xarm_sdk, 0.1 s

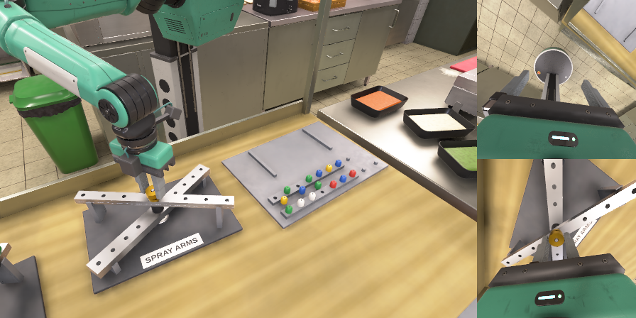R 445 -655 112, 1 -1 -100, 99 17 1, 31. L 370 26 353, 1 0 -100, 0 -100 0, 110. Base. Camera 823 -899 549, -42 64 -65, 83 56 1
right.set_servo_cartesian([445.2, -655.1, 112.0, 179.5, 0.4, 99.6])
right.set_gripper_position(237)
left.set_servo_cartesian([370.4, 25.7, 352.9, 179.8, -0.3, 0.0])
left.set_gripper_position(850)
base.move(0.0, 0.0, 0.0)

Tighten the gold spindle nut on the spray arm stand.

right.set_servo_cartesian([445.1, -654.6, 112.6, 179.9, 0.0, 73.1])
right.set_gripper_position(7)
left.set_servo_cartesian([370.5, 26.1, 352.9, 179.8, -0.4, 0.0])
base.move(0.2, 0.0, 0.0)
